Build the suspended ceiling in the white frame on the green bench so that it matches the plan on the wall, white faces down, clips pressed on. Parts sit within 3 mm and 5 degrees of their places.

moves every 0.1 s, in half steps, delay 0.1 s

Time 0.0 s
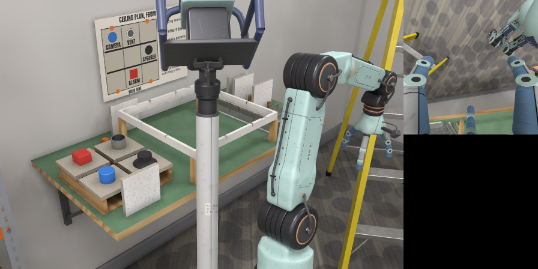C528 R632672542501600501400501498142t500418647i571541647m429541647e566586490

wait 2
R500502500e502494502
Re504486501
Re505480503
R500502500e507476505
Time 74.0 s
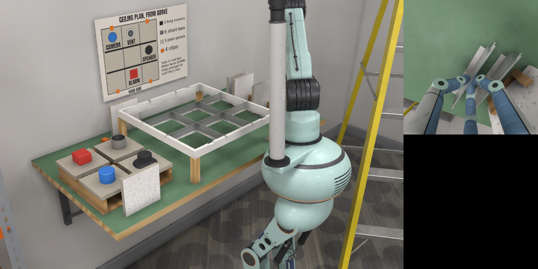C528 R596715725499600500431499573000t500490645i504503646m495503646e589581674

R481434487502494500500
R463422476502486500500
R445418467502480498500
R436420460502476498500
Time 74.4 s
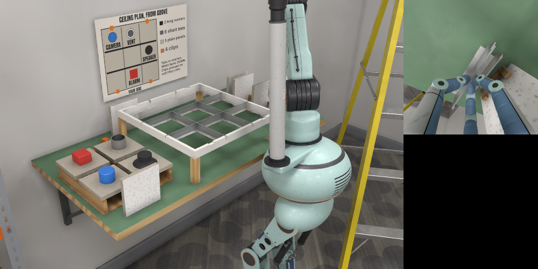C528 R590700721499600502426498568000t500490645i504503646m495503646e586570661

R429422456502474498500
R427426454502474498500
R421428455502472500500
R426440458500474500500
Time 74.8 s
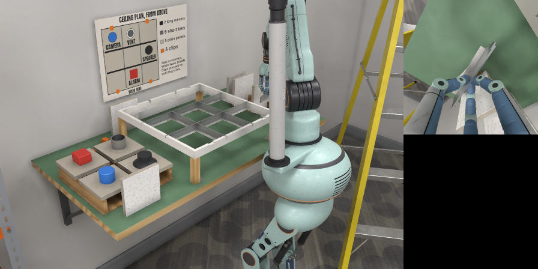C528 R577685712501600504416499554000t500490645i504503646m495503646e582563647

R453464474500484500500
hold
hold
hold
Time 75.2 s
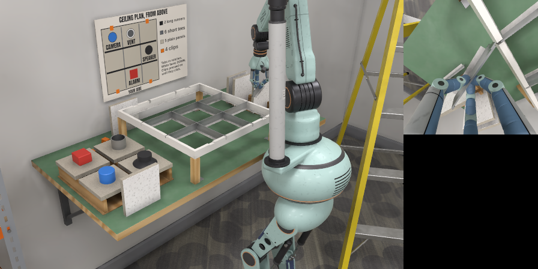C528 R567677706501600505410499543000t500490645i504503646m495503646e580559637

R459488485498486500500
R416476470498470500500
R395478468500464498500
R389486471498464500500
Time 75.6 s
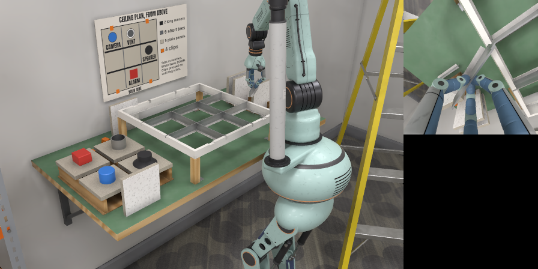C528 R555674702501600505405499530000t500490645i504503646m495503646e578559634

R390492475496464501500
R386494475496464501500
R386494473498464502500
R388496473498464502500
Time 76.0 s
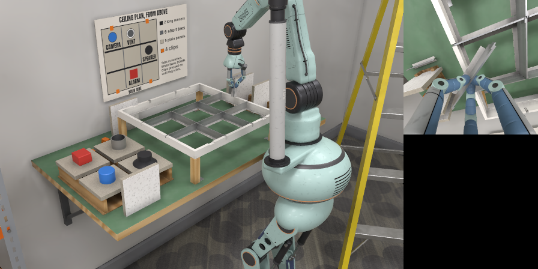C528 R531672696501600503400501504000t500490645i504503646m495503646e571561635

R388496473498466500500
R386496473498466500500
R388496473498466502500
R390496473496466503500
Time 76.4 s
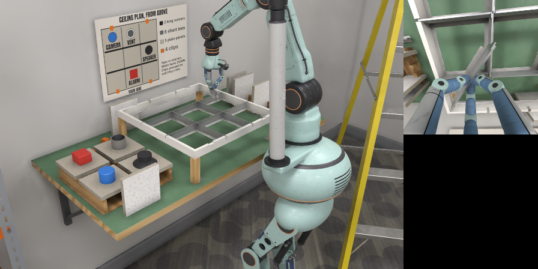C528 R510671690500600503402501481000t500491645i504503646m495503646e563564637

R387496471498466502500
R387496471498468502500
R390498473498468502500
R392500472498468502500
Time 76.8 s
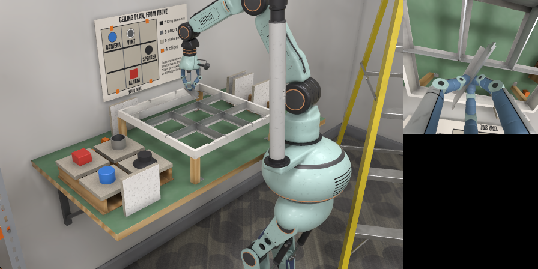C528 R485670684500600501410500457000t500491645i504503646m495503646e551570639

R396506472500468502500
R406512476500472502500
R424522481498478500500
R445530487498484500500
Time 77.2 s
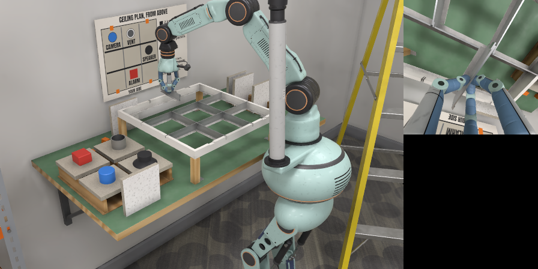C528 R463671677499600501422500437000t500491645i504503646m495503646e537579640

R470534493500490502500
R489532498
R498518500
hold
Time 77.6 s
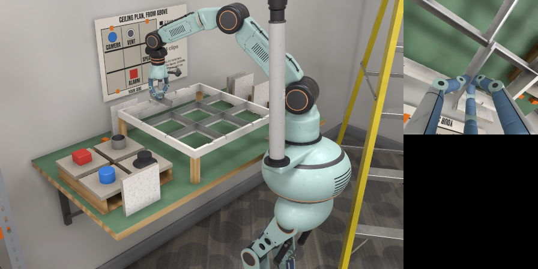C528 R455678675499600500427500431000t500491645i504503646m495503646e530586641

hold
hold
hold
R500506500501500504500
R500512498499498508500
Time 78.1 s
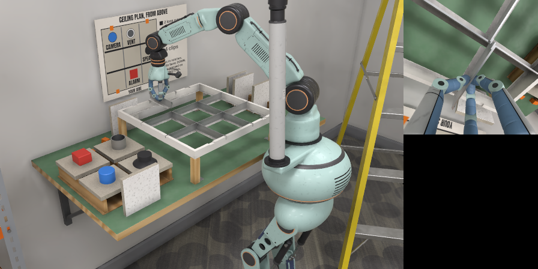C528 R455679675498600500427499431000t500491645i504503646m495503646e530586641

R500514498502498510500
R502512498505500507500
R505508495505500505500
R505504493502500502500
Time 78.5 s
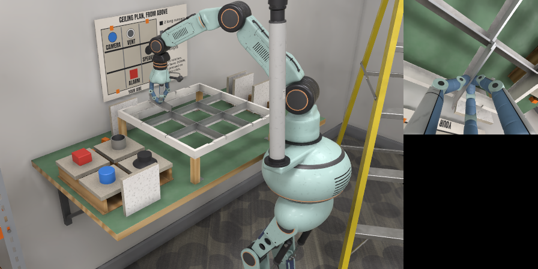C528 R455682675493600502428496431000t500491645i504503646m495503646e531584641

R502506498495500495500
R498512502490500490500
R496520503490500492500
R496522503495500495500
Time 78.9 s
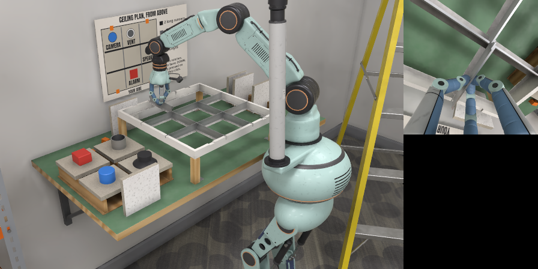C528 R455684675497600498428497431000t500491645i504503646m495503646e530586641

R498520502
R500520502
R500516500
R500514500
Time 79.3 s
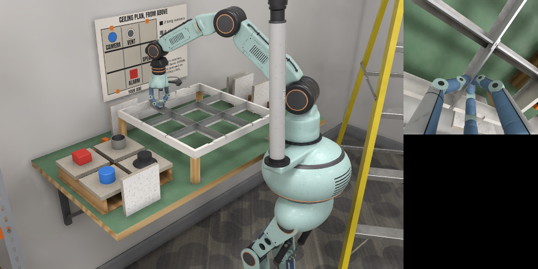C528 R455688675498600497428497431000t500491645i504503646m495503646e528589643

R500508500
R500504500
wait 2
R500502500t500515491i480488485m520489485
Rt500500501i499500500m501500500
R500500500t500498500i502501500m498501500
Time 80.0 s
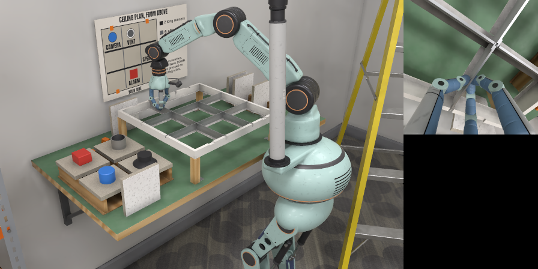C528 R455689675498600497428497431000t500490645i505503646m494503646e527590643

R500494500t500496500i503502500m497502500
R500476500t500490499i511506499m490505499
R502458500500502500500t500482500i517509500m486507500
R513456504500512500500t500489500i514507500m487507500
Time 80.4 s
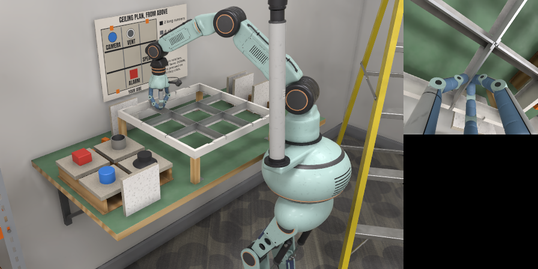C528 R455686675498600497428497431014t500482646i511508646m488507646e529588642

R528466507500524500500t500496501
R545480512500538502500
R560490516500552502500
R571496520500562502500m500500501
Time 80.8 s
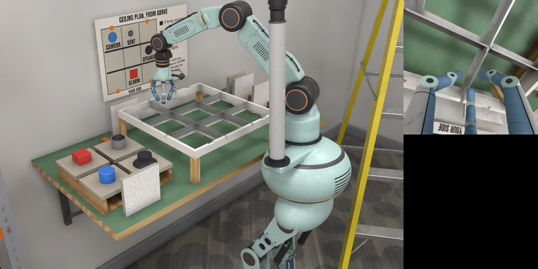C528 R462679677497600498414496448036t500474647i523513646m478513646e536581642

R575500523500568502500
R577502523500570502500
R577500523500570502500
R576500525498568502500
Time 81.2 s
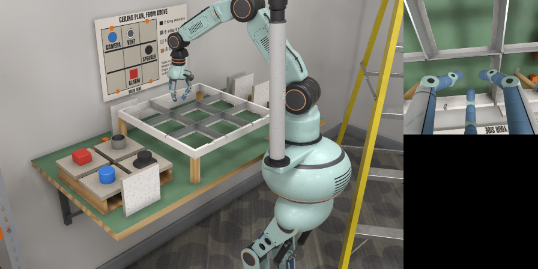C528 R478679682494600500400494498036t500474647i523513646m478513647e547573641

R576500525499568504500
R574500526499568504500
R574502526499568504500
R574504528497570507500
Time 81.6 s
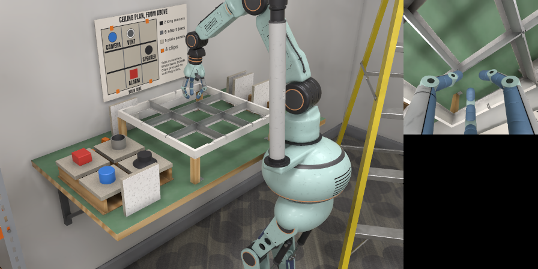C528 R495679688491600503412490547036t500474647i523513646m478513647e557567641

R574502528497570507500
R574500526497568507500
R573498524497566509500
R575498523495568509500
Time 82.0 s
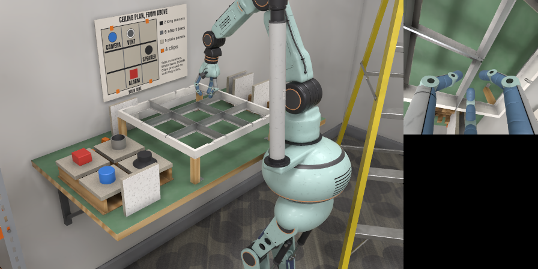C528 R509680694487599505443488581036t500474647i523513646m478513647e563565640

R575498523495568509500
R573500522495568509500
R572500520495568509500
R572502520493568509500
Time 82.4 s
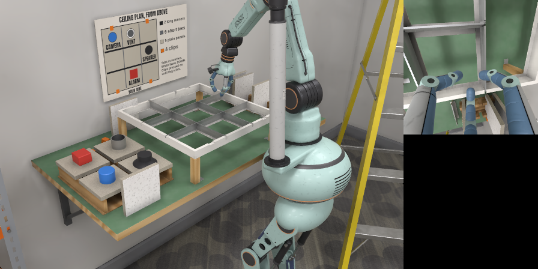C528 R527680700483598510499490599036t500474647i523513646m478513647e573561637

R571502520494566511500
R569504520492568512500
R569504520492568512500
R571508520492568514500
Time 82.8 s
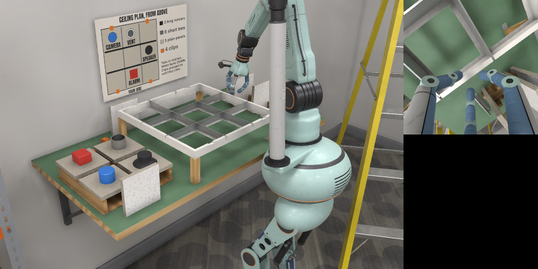C528 R540680704480597513543497590036t500474647i523513646m478513647e576560637

R571512520492568514500
R567516521492566514500
R567518521490566514500
R567522523490566514500
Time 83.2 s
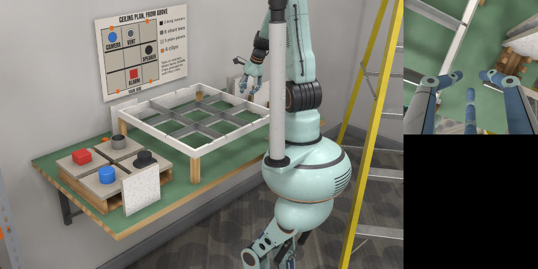C528 R557683709477596518585511552036t500474647i523513646m478513647e581560640

R565524523490566514500
R565528521489566516500
R563530522489566516500
R563534523489566516500
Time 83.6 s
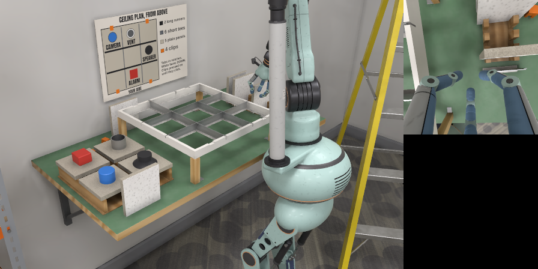C528 R572688715475594521597525504036t500474647i523513646m478513647e586563647

R561538526489566516500
R559544526489564518500
R555548525489560518500
R545550525490552514500
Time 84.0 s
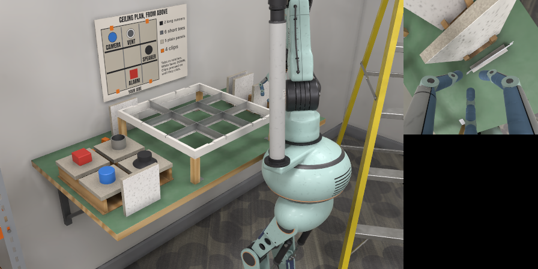C528 R585697721473593525582536456036t500474647i523513646m478513647e592568658

R532550523492542512500
R515544518495526507500
R502534512498512502500
R499518506
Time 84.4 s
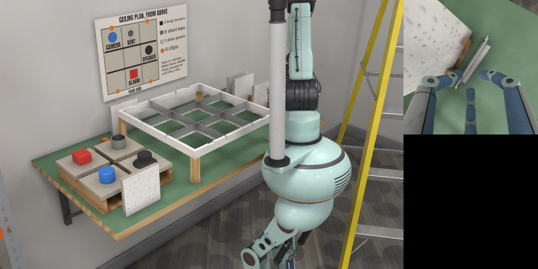C528 R591707725473592527564538434036t500474647i523513646m478513647e595575667

hold
hold
hold
hold
